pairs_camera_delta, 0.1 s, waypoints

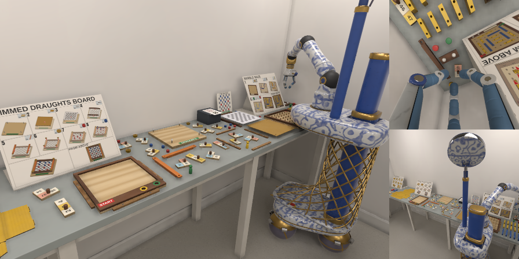R 769 -358 2053, -3 94 35, -96 -12 24, 24, tips 0 -20 146, 17 10 146, -17 10 146. Base. Camera 542, 3 -93 -36

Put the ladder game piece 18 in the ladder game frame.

position x=-21 y=+51 z=+76 rotation rx=+0.4 ry=+3.1 rz=+0.9 grip=+1 thumb thumb_x=+0 thumb_y=+0 thumb_z=+0 index index_x=+0 index_y=+0 index_z=+0 middle middle_x=+0 middle_y=+0 middle_z=+0 | base forward=+0 left=+0 turn_left=+0.0
